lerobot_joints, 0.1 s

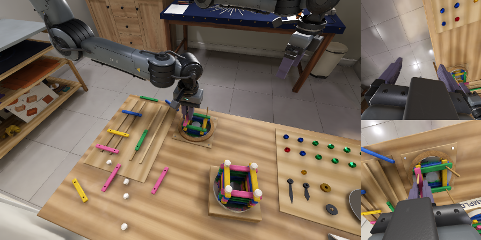R joints 9 0 -28 77 -35 -84 -55, 402 -35 71, 0 0 -100, 89 45 0, 13. L joints 29 1 1 71 3 -100 -5, 594 269 220, 0 0 -100, 0 -100 0, 94. Torso joints 633. Base. Camera 705 -351 556, -48 44 -76, 70 71 -3
{"right_j1.pos": 8.6, "right_j2.pos": -0.4, "right_j3.pos": -27.9, "right_j4.pos": 77.2, "right_j5.pos": -34.8, "right_j6.pos": -84.0, "right_j7.pos": -54.5, "right_grip.pos": 14, "left_j1.pos": 29.3, "left_j2.pos": 1.3, "left_j3.pos": 1.2, "left_j4.pos": 70.9, "left_j5.pos": 3.3, "left_j6.pos": -100.2, "left_j7.pos": -4.9, "left_grip.pos": 100, "t1.pos": 632.7, "forward.pos": 0.0, "left.pos": 0.0, "turn_left.pos": 0.0}

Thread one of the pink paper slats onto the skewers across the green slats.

{"right_j1.pos": 9.0, "right_j2.pos": 0.1, "right_j3.pos": -28.8, "right_j4.pos": 75.9, "right_j5.pos": -34.3, "right_j6.pos": -82.5, "right_j7.pos": -54.3, "right_grip.pos": 11, "left_j1.pos": 29.3, "left_j2.pos": 1.3, "left_j3.pos": 1.2, "left_j4.pos": 70.8, "left_j5.pos": 3.3, "left_j6.pos": -100.2, "left_j7.pos": -4.9, "left_grip.pos": 100, "t1.pos": 632.8, "forward.pos": 0.0, "left.pos": -0.1, "turn_left.pos": 0.0}
